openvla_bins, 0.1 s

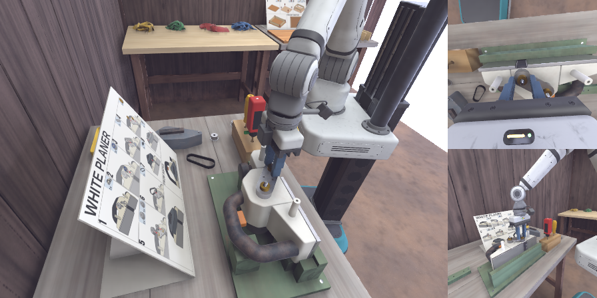R 115 39 571, -4 78 63, 24 62 -75, 32. Base. Camera 537, 4 -78 -63

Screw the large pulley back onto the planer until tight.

128 121 123 128 128 128 73 128 128 128
